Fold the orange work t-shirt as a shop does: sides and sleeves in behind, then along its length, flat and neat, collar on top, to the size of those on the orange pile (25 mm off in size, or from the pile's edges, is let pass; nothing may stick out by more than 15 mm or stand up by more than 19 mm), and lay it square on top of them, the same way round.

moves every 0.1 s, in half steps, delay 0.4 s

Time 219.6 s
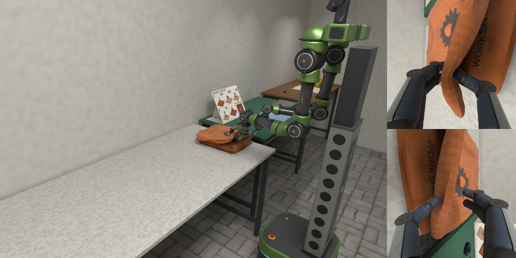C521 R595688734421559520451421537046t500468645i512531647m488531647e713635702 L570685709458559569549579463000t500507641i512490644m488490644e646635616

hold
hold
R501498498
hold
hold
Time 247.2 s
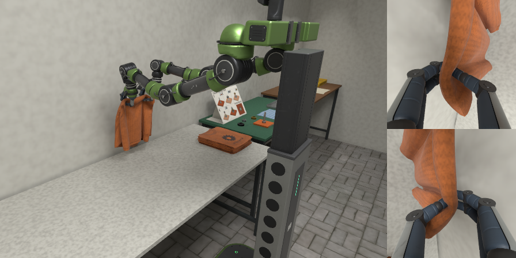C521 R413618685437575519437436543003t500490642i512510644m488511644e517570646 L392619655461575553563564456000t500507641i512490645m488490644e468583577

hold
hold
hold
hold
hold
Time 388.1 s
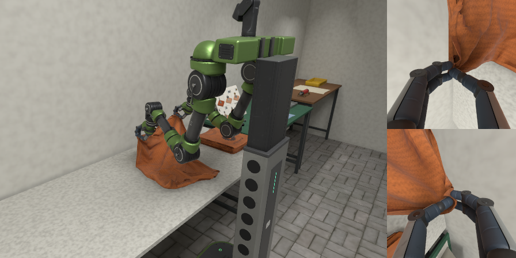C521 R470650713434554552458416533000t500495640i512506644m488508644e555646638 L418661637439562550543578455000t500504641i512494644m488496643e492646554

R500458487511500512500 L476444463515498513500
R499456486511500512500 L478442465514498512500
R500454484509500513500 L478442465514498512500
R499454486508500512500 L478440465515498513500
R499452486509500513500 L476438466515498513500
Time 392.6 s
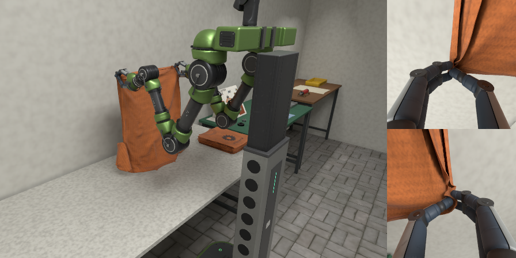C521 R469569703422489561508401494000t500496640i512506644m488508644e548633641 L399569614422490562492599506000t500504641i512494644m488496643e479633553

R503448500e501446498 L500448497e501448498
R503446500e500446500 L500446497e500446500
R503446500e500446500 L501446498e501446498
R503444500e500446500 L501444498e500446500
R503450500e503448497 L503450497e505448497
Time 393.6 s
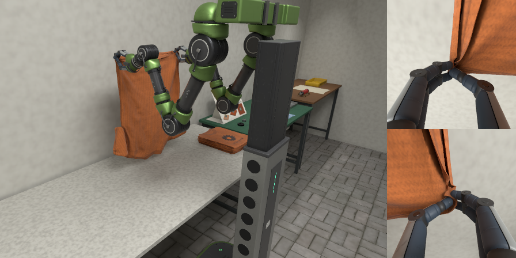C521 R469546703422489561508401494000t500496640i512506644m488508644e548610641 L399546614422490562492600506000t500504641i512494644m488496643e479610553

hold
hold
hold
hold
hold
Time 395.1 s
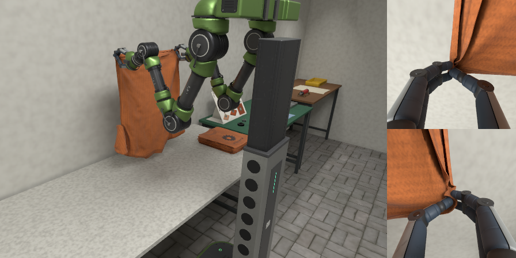C521 R469544703422489561508401494000t500496640i512506644m488508644e549607640 L399544614422490562492599506000t500504641i512494644m488496643e480606552

B478531500
B473539500
B468545499
B465550499
B463553499
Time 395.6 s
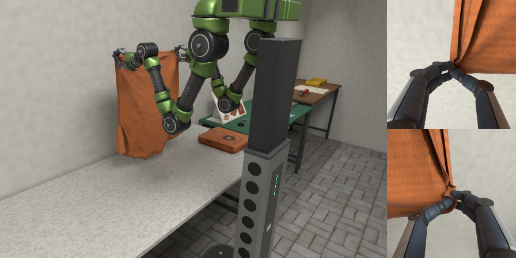C521 R469545696422490561508401494000t500496640i512506644m488508644e549607633 L399544607422490562492600506000t500504641i512494644m488496643e480606545

B461555500
B461556500
B461555500
B463553499
B465550499
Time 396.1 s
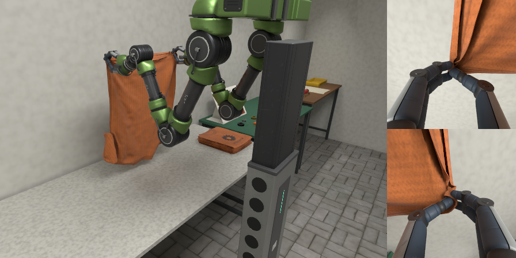C521 R468544663422489561508401494000t500496640i512506644m488508644e548607604 L398544574422490562492599507000t500504641i512494644m488496643e479606516

B468545500
B472539500
B477532500
B483524500
B489515500
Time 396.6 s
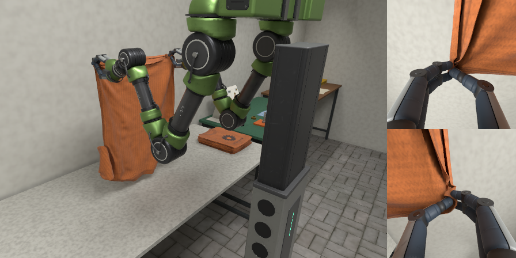C521 R466544625422489561508401493000t500496640i512506644m488508644e546607563 L396544537422490562492599507000t500504641i512494644m488496643e477606475

B495507500
B494502500
B486499500
B473499500
B461500500
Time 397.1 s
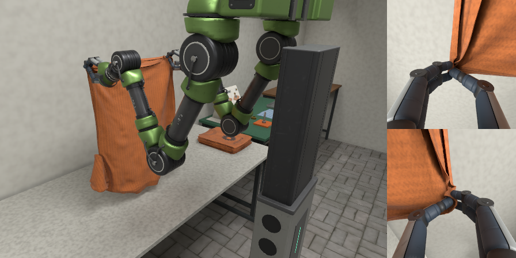C521 R466544611422489561508401493000t500496640i512506644m488508644e546607549 L395545523422490562493599507000t500504641i512494644m488496643e476606461

B451501500
B443501500
B437500500
B434500500
B433500500
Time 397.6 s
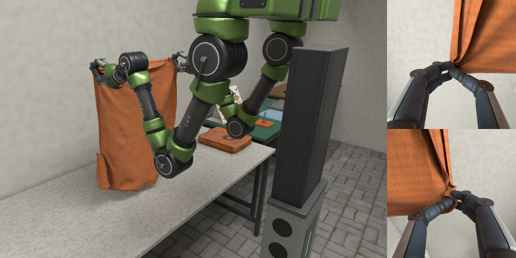C521 R475545606422490561508401494000t500496640i512506644m488508644e554607543 L405545518422491562493600506000t500504641i512494644m488496643e485606455

B435500500
B438499500
B443499500
B450500500
B459501500
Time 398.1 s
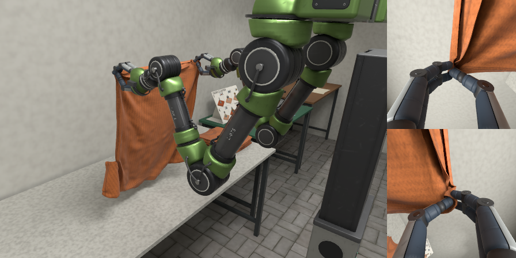C521 R503544583422489561508401494000t500496640i512506644m488508644e580607522 L433545495422490562492600506000t500504641i512494644m488496643e511606434

B470500500
B481500500
hold
hold
hold
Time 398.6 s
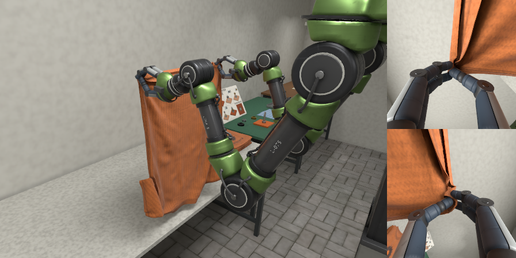C521 R525544566422489561509401493000t500496640i512506644m488508644e603607505 L455544478422490562492599507000t500504641i512494644m488496643e533606417

hold
hold
hold
hold
hold
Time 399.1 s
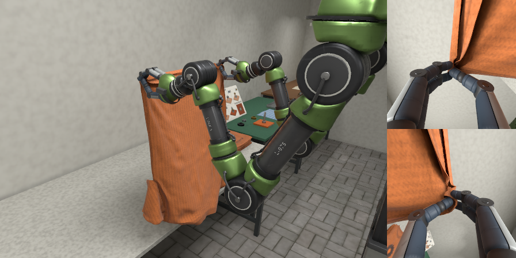C521 R526545566422490561508401494000t500496640i512506644m488508644e606607502 L455545478422491562493600506000t500504641i512494644m488496643e537606414

hold
hold
hold
hold
hold
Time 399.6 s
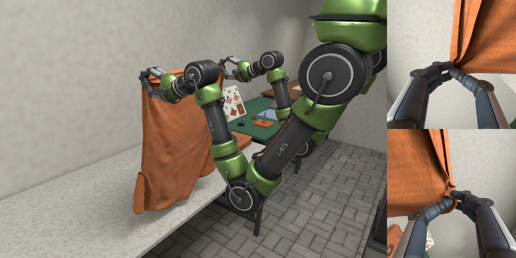C521 R527544565422489561508401494000t500496640i512506644m488508644e607607502 L457544476422490562492599507000t500504641i512494644m488496643e537606414

L505498497
R503498497 L503498497
hold
hold
hold
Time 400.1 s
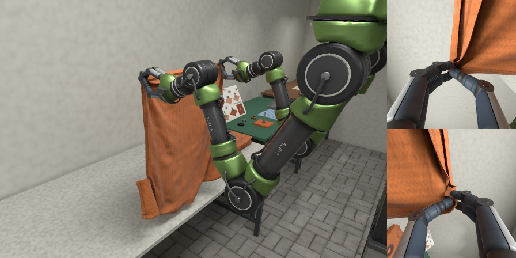C521 R527544565422490561508401494000t500496640i512506644m488508644e606607502 L456545477422490562492600506000t500504641i512494644m488496643e537606414

L503498497
hold
hold
hold
hold
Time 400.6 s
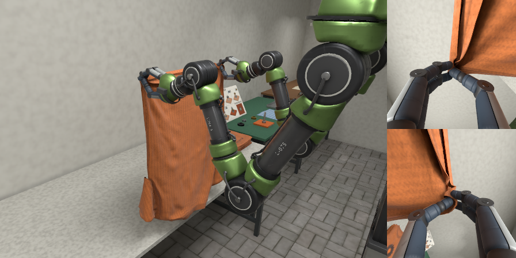C521 R526544565422490561508401494000t500496640i512506644m488508644e606607502 L456545477422490562493600506000t500504641i512494644m488496643e537606414

hold
R503498500
hold
R504498498
R512506492498500499500 L511504491498500499500
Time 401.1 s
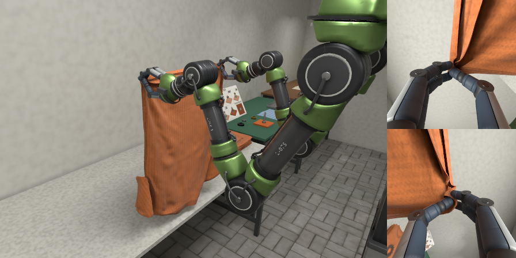C521 R526544565422490561508401494000t500496640i512506644m488508644e606607502 L456545477422490562492600506000t500504641i512494644m488496643e537606414

R522516484498500496500 L524514481497500497500
R531526476497500495500 L535526475495498496500
R534530473495500493500 L539530473495498493500
R534536473494500492500 L539534473494498492500
R532538475494500492500 L535536475494498492500
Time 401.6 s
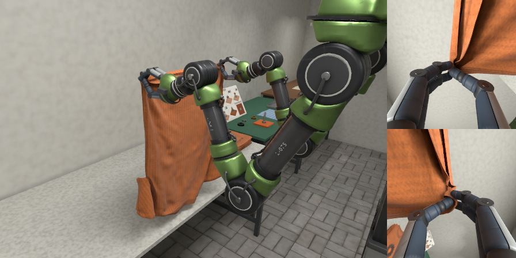C521 R527545565422490561508400494000t500496640i512506644m488508644e607607502 L457545476422491562493600506000t500504641i512494644m488496643e537606414

R527542478494500492500 L531540476494498492500
R524542481494500492500 L527542481494500492500
R519546484494500492500 L523544483494500492500
R516548487492500491500 L517548486494500492500
R513552491494500489500 L515552489494498492500
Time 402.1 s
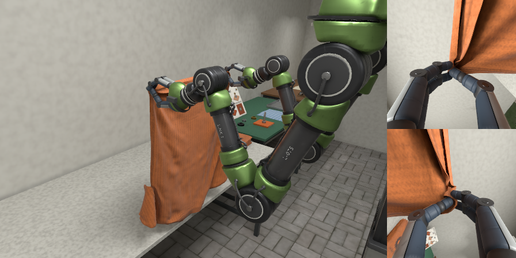C521 R533552560421497562503400498000t500496640i512506644m488508644e612610497 L464552471421497561498600502000t500504641i512494644m488496643e544609410

R512554492494500489500 L511556491492498491500
R511560494494500489500 L508560494492500491500
R508560494492500491500 L505560494492500491500
R504558498491500489500 L503558497491500489500
R500552500491500489500 L500552500491500489500
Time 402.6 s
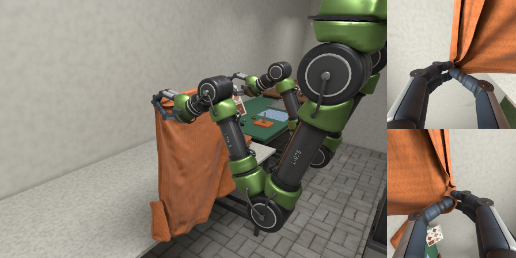C521 R536563557421505561496400503000t500496640i512506644m488508644e619612492 L468563468421505561504600497000t500504641i512494644m488496643e551612404

R491548508492500488500 L491548508492500488500
R480544517492500488500 L478544516492500488500
R468538525491500487500 L466538524491500487500
R458538533489500488500 L458536530489500488500
R453536536489500488500 L453536533489500488500
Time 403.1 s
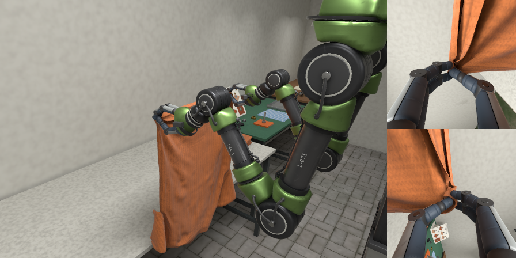C521 R537575557422514561489401509000t500496640i512506644m488508644e624613488 L469575468422515561511599491000t500504641i512494644m488496643e556613400

R452536538491500487500 L451536535489500488500
R454536535491500487500 L454536535491500487500
R458536530492500488500 L457536531492500488500
R462538528492500491500 L461538530492500491500
R462538528492500491500 L462538528492500491500
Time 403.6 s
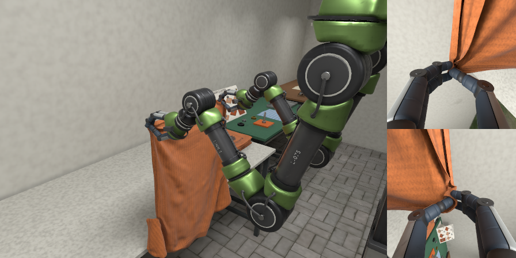C521 R529585563424526559480403516000t500496640i512506644m488508644e619612492 L460584474424526559520597484000t500504641i512494644m488496643e551612404

R462538528492500491500 L462538528492500491500
R461538530494500492500 L462538528494498492500
R463538531494500492500 L461540527494498492500
R464538530494500492500 L462540528494500492500
R464538530492500491500 L462538528492500491500
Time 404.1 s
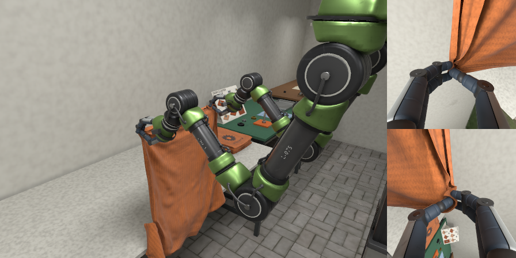C521 R520593570426535557472407522000t500496640i512506644m488508644e611609498 L451593481426536557528593478000t500504641i512494644m488496643e543609410

R464538527494500489500 L462538528492500491500
R464538527494500489500 L464538527492500491500
R464538527494500492500 L464538527494500492500
R464538527494500492500 L464536527494500492500
R465538528495500493500 L464538527495500493500
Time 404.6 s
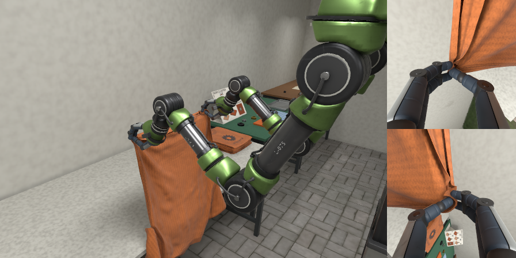C521 R511602576429543555466410527000t500496640i512506644m488508644e605606503 L443602488429543555534590473000t500504641i512494644m488496643e537606415

R465538528497500495500 L465536525497500495500
R466536527498500496500 L465538525
R466536527497500497500 L466536524497500497500
R468536525497500497500 L466536524497500497500
R468536525497500497500 L468536522497500497500
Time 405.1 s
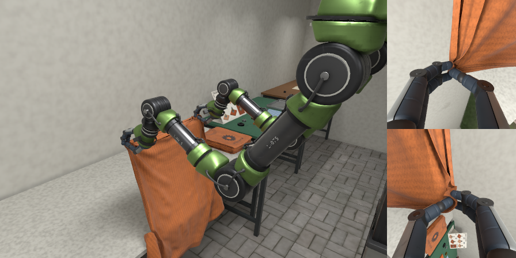C521 R503611582431550553461413530000t500496640i512506644m488508644e598601508 L434611494431550553539587469000t500504641i512494644m488496643e530601420

R469536524498500496500 L466536524
R469534524 L469536524497500497500
R469534524498500496500 L469534524
R470532522 L470532522498500496500
R472532523497500497500 L472532520
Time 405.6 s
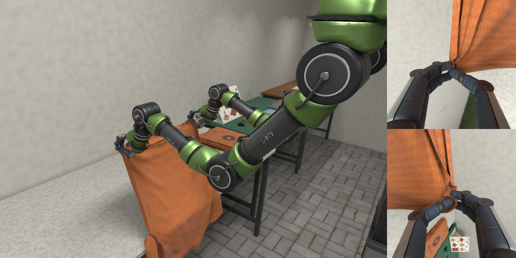C521 R495619588433552552459415532000t500496640i512506644m488508644e592597512 L427619500433552552541585468000t500504641i512494644m488496643e524597425

R473532522 L472530520500500497500
R473530522498500499500 L473530519497500497500
R481524516 L480522514
L489512506
hold
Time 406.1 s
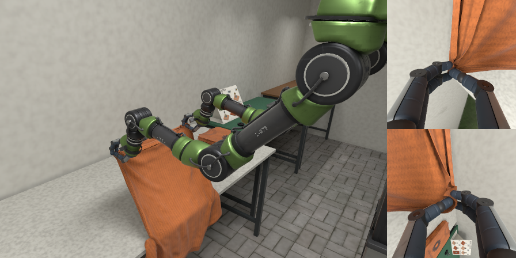C521 R488627594434555551457416533000t500496640i512506644m488508644e587591517 L420627505434555551543584467000t500504641i512494644m488496643e519591429

L503498497
hold
hold
hold
R501498498
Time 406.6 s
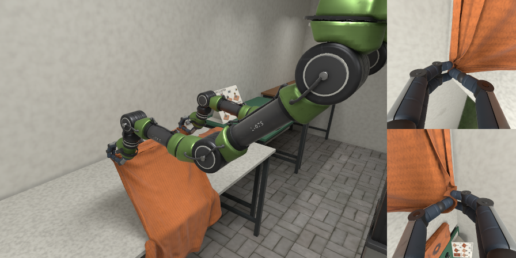C521 R485631596434555551456417534000t500496640i512506644m488508644e583586520 L416631508435556551544583465000t500504641i512494644m488496643e514586432

hold
hold
hold
hold
hold
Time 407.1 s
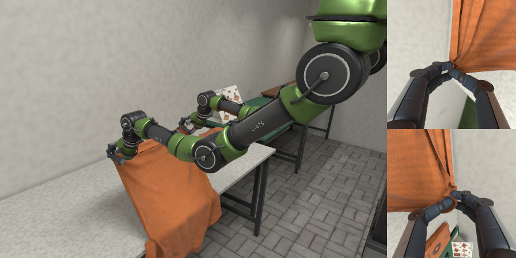C521 R485631596434555551456417534000t500496640i512506644m488508644e583586520 L416631508435556551544583465000t500504641i512494644m488496643e514586432

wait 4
R505498497 L504498495 B501500500
R507498495 L507498495 B502500500
R508498494 L508498494 B503500500
R508498494 L508498494 B504500500
R510498495 L509498492 B504500500
R511496494 L509498492 B504500500
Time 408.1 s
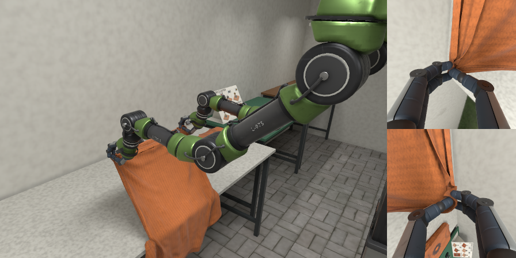C521 R485631596434555551456417534000t500496640i512506644m488508644e583587520 L416631508435556551544583465000t500504641i512494644m488496643e514586432

R512496492 L511496491 B505500500
R515496489 L513496488 B506500500
R515498489 L513498488 B506500500
R515500489 L515498486 B507500500
R516498487 L515498486 B508500500
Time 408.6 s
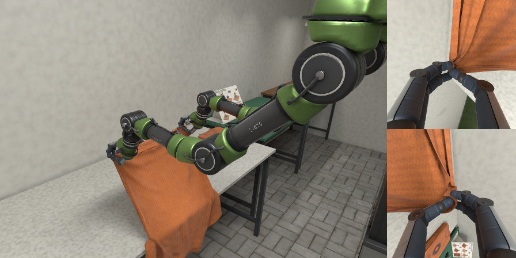C521 R484631596434555551456417534000t500496640i512506644m488508644e582588520 L416631508435556551544583465000t500504641i512494644m488496643e514588432

R517498486 L517498486 B508500500
R519498484 L517500486 B508500500
R522498484 L520498483 B509500500
R523498483 L521498481 B510500500
R523498483 L521498481 B511500500
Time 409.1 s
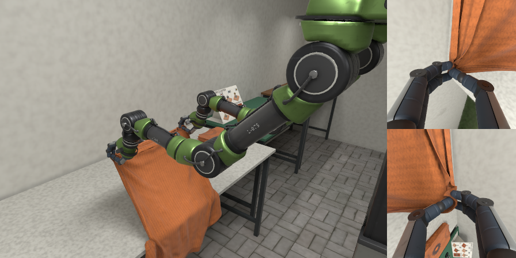C521 R484630596434555551456417534000t500496640i512506644m488508644e582591520 L416631508435556551544583465000t500504641i512494644m488496643e514591433

R523498483 L523498483 B511500500
R523498483 L524498481 B511499500
R524498481 L525498480 B512499500
R528498480 L527498478 B513500500
R528498480 L525498480 B513500500
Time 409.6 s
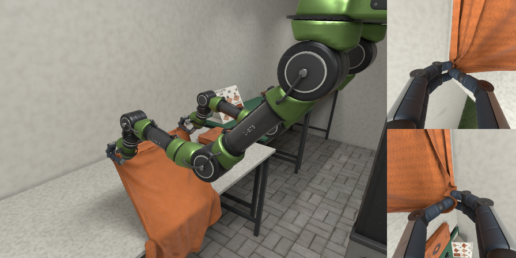C521 R484630596434555551456417534000t500496640i512506644m488508644e582595521 L416631508435556551544583465000t500504641i512494644m488496643e513595433

R527498478 L525500477 B513500500
R528498477 L528498477 B513500500
R530498478 L529498475 B514500500
R531498476 L529496475 B514500500
R532498478 L531498476 B515500500
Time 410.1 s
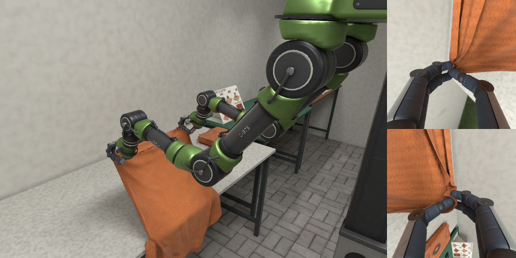C521 R484631597434555551456417534000t500496640i512506644m488508644e581599521 L416631508435556551544583465000t500504641i512494644m488496643e513599434

R532498478 L531498476 B515500500
R532498475 L532500475 B516500500
R532498475 L531498474 B516500500
R534500473 L532498472 B516500500
R534498473 L532498472 B516500500
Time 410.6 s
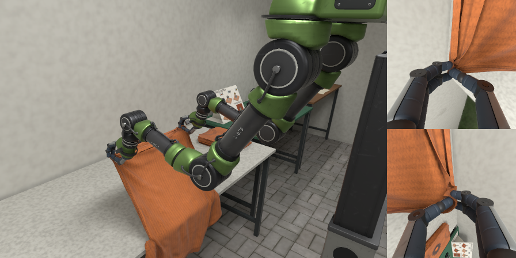C521 R484630597434555551456417534000t500496640i512506644m488508644e580603522 L416631508435556551544583466000t500504641i512494644m488496643e512603434

R536498473 L535498472 B517500500
R536498473 L535498472 B517499500
R536498473 L535498472 B517499500
R536500473 L535500472 B517500499
R536498473 L538498472 B518500499
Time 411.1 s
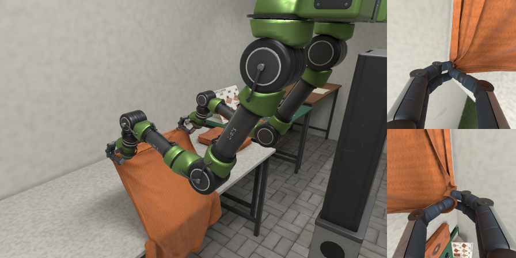C521 R484630597434555551456417534000t500496640i512506644m488508644e579607522 L415631508435556551544583465000t500504641i512494644m488496643e511607435

R536498470 L536500470 B518500500
R536498470 L536498470 B518500501
R536498470 L536498470 B518500500
R536498470 L536498470 B518500500
R538498472 L536498470 B518500500
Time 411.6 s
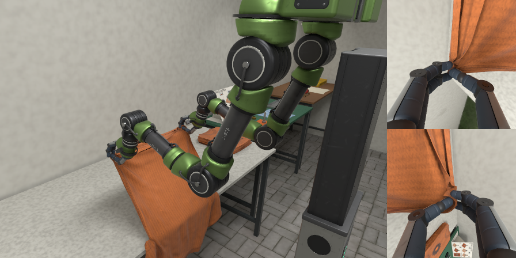C521 R484631597434555551456417534000t500496640i512506644m488508644e579609523 L416631509435556551544583465000t500504641i512494644m488496643e511609436

R538500472 L536498470 B518500500
R538500472 L536498470 B518499500
R538498472 L536498470 B518500500
R538498472 L536500470 B518500500
R538498472 L536498470 B518500500
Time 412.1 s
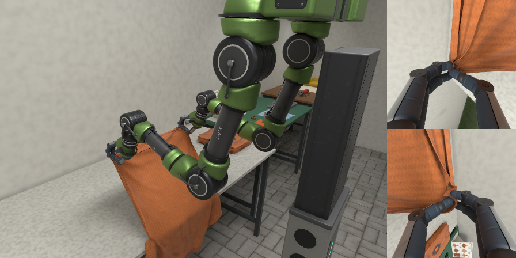C521 R484630597434555551456417534000t500496640i512506644m488508644e578612524 L415631508435556551544583465000t500504641i512494644m488496643e510612436

R536498470 L537500469 B518499500
R538498472 L536498470 B518500500
R538498472 L536498470 B517500500
R538500472 L536498470 B517500500
R536498470 L536498470 B517500500
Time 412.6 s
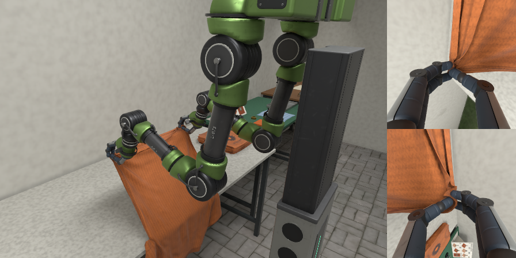C521 R484630597434555551456417534000t500496640i512506644m488508644e578613524 L415631509435556551544583465000t500504641i512494644m488496643e509613437

R535498472 L535500472 B517500499
R534498473 L534500473 B517500499
R535498475 L534498473 B517500500
R535500475 L534498473 B517500501
R534500473 L532498472 B516499500
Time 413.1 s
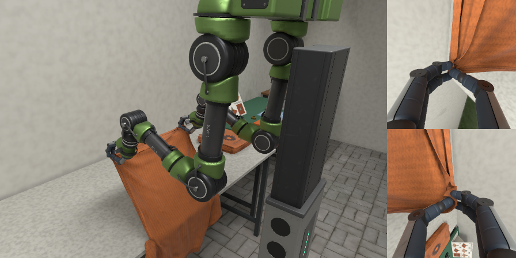C521 R484630597434555551456417534000t500496640i512506644m488508644e577614524 L416630508435556551544583465000t500504641i512494644m488496643e509614437

R534498473 L532498472 B516499500
R534498473 L534498473 B515500500
R534498476 L532498475 B515500500
R531500476 L531500474 B515500500
R530498478 L529500475 B515500500
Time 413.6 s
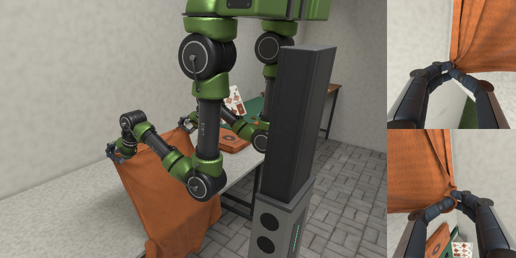C521 R484631597434555551456417534000t500496640i512506644m488508644e578614525 L415631509435556551544583465000t500504641i512494644m488496643e509614438

R530498478 L528500477 B514500500
R528498477 L528498477 B513500500
R530498478 L528498477 B513500500
R530498478 L528498477 B513500500
R527498481 L525498480 B513500500
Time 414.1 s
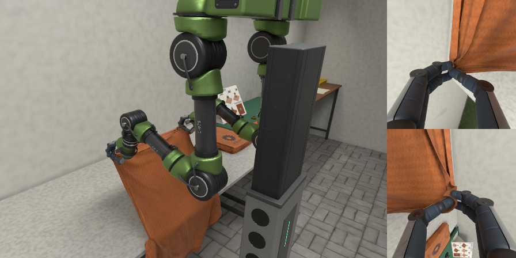C521 R484631597434555551456417534000t500496640i512506644m488508644e578613525 L416631509435556551544583465000t500504641i512494644m488496643e510613438

R524500481 L524500481 B512500500
R523498483 L523498480 B511500500
R523500483 L521500481 B510500500
R523498483 L521498481 B510500500
R523498483 L523498483 B510500500
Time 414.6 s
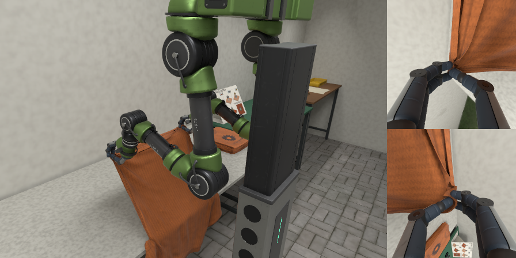C521 R484630597434555551456417534000t500496640i512506644m488508644e578612524 L416631508435556551544583465000t500504641i512494644m488496643e510612438

R520498483 L520498483 B510499500
R517500486 L517500486 B509499500
R518500489 L516500487 B508500500
R518500489 L516498487 B507500499
R516498487 L515498486 B507500499
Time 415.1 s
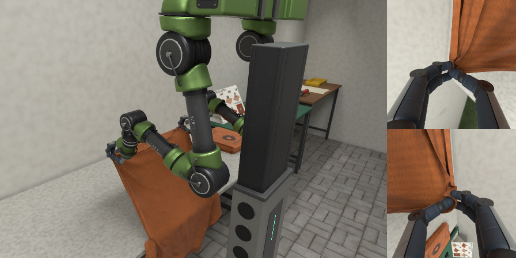C521 R484630597434555551456417534000t500496640i512506644m488508644e579610524 L416630508435556551544583465000t500504641i512494644m488496643e511610438

R515498486 L515500486 B506500500
R513498491 L512500489 B506500501
R512498492 L511500491 B505500500
R511500494 L509498492 B504500500
R508500494 L508498494 B504500500
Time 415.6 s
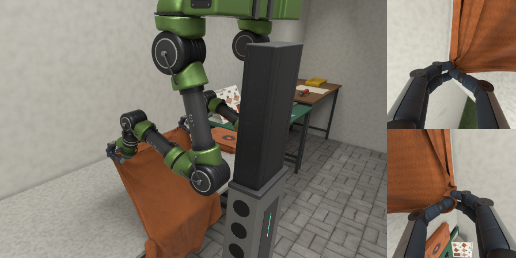C521 R485630597434555551456417534000t500496640i512506644m488508644e579608524 L416630509435556551544583465000t500504641i512494644m488496643e512609438

R508500494 L508498494
R507498495 L505500494 B503500500
L504500495
R504498498 L504500495
hold
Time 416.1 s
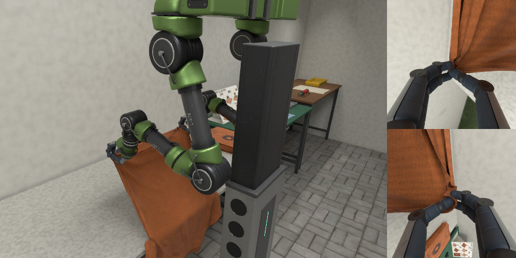C521 R484630597434555551456417534000t500496640i512506644m488508644e580607523 L416630508435556551544583465000t500504641i512494644m488496643e512607438

R504500498
hold
hold
hold
hold
